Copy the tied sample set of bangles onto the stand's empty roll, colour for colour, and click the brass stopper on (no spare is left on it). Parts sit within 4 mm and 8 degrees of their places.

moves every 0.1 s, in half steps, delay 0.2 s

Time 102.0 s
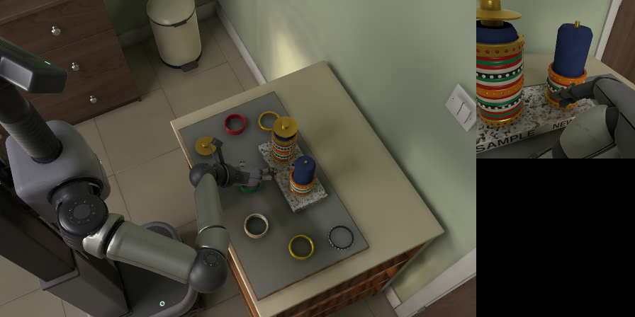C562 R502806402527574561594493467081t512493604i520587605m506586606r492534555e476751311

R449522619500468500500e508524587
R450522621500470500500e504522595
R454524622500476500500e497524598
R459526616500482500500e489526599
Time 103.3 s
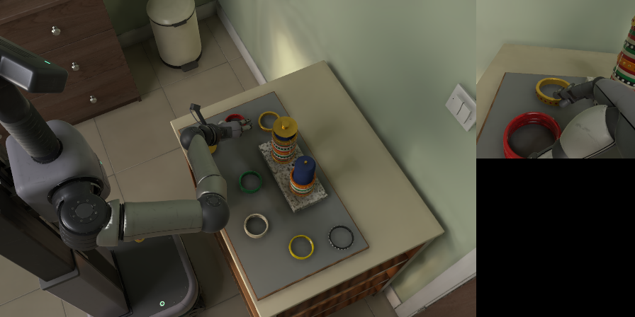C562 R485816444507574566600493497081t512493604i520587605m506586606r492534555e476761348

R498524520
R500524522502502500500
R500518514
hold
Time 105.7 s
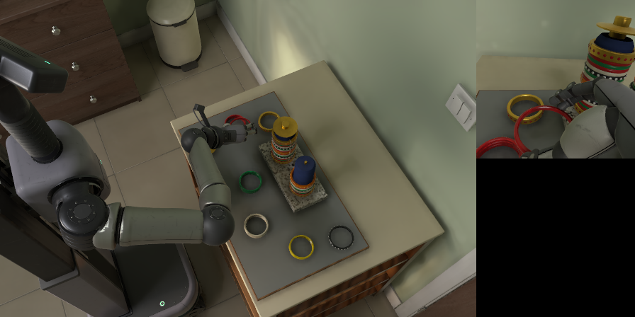C562 R491803432513574566599493487063t513501605i520576606m506578605r492535550e479755338

R546426394498532500500
R553430403498532500500
R560434412500530500500
R567440425500528500500
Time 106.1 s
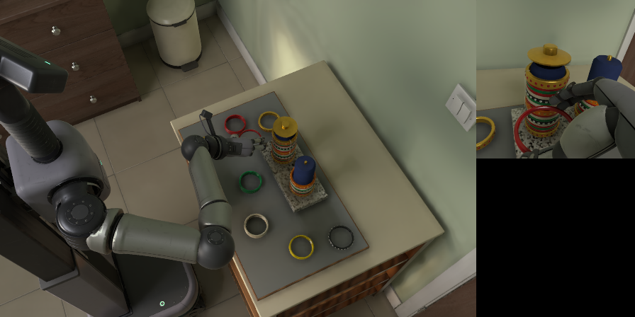C562 R499791413525574562595493470063t513501605i520576606m506578605r492535550e479747323

R575444438500526500500
R586450447500524500500e491478471
R598460454498522500500e494484481
R601474463498520498500e497492492
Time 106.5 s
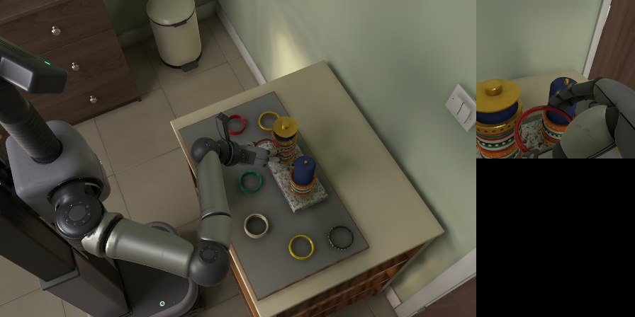C562 R511781401534574557589493455063t513501605i520576606m506578605r492535550e477741313

R596492468500518498500e500496500
R583510477500512498500e501508506
R566520485500508500500
R541516492
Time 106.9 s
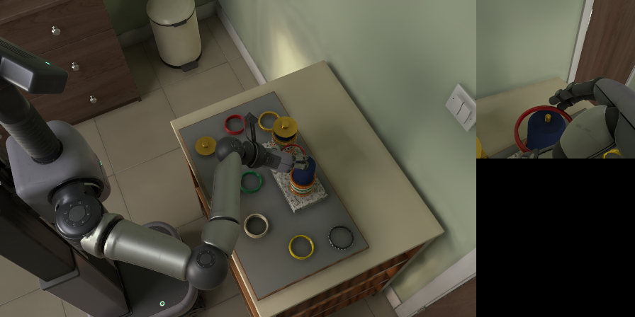C562 R528777394541574553583493445063t513501605i520576606m506578605r492535550e477739310

hold
R502502500
hold
hold
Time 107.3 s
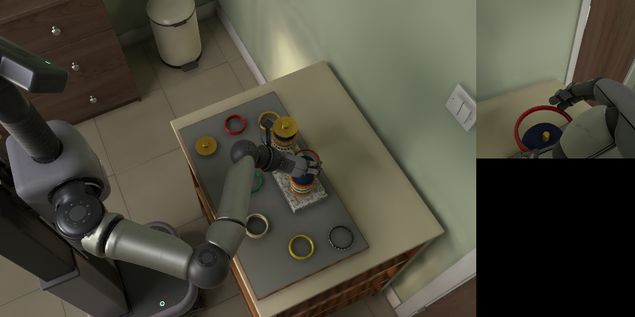C562 R535780392542575552582493444063t513501605i520576606m506578605r492535550e477741311

R496510502
R496522502
R496534502
R498542502
R498562500
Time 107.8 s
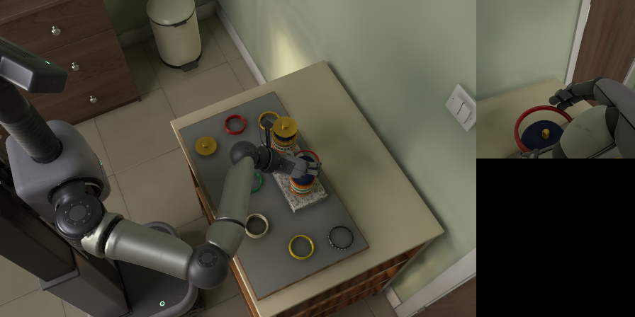C562 R535782392542575552582493443063t513501605i520576606m506578605r492535550e477741311

R498582502
R496588502
R496576502
R496548502
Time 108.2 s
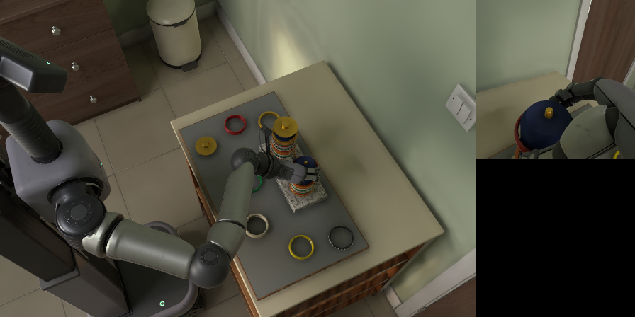C562 R535791392542575552582493443063t513501605i520576606m506578605r492535550e477745312

R498524500
hold
hold
hold
